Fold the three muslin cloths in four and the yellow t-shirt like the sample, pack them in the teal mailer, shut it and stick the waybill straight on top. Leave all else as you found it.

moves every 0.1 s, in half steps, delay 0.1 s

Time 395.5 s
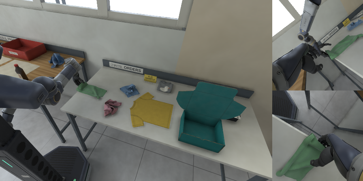C541 R375717516571564470441577525070t515504625i521589626m504588625r488589622l472590609e391636466 L338696485536582544448557436030t515476624i521430625m504431625r487430622l472428609e276713389

R496504499t500511500i500489500m500488500r500488500l500489500
R496504499t500510500i500488500m500488500r500488500l500490499
R496502499t500510500i500488500m500488500r500488500l500489500
R496502499t500510500i500487500m500489500r500488500l500490500
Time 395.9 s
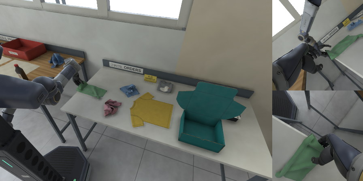C541 R374718516571564470441577525041t515517625i521574626m504572625r488573622l472574609e390637466 L338696485536582544448557436030t515476624i521430625m504431625r487430622l472428609e276713389

R496504499t500511500i500494500m500495500r500495500l500495500
R496504499t500500499m500499500r500494500l500495500
R498502498t501505499i500496499m500497499r500493500l500493500
R498502498t500503500i500498500m500498500r500499500l500499500
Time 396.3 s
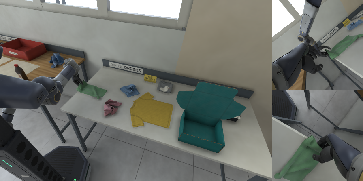C541 R373719517571564470441577525024t515527625i521565626m504565626r488565622l472566609e389637466 L338696485536582544448557436030t515476624i521430625m504431625r487430622l472428609e276713389

R498504498t500505499i500497499m500499499r500497500l500497500
R496504499t500508498i500496499m500499499r500498500l500498500
R496502499t500501500i500499500m500499500r500499500l500499500
R496502499t500504499i500497499m500498500r500497500l500498500
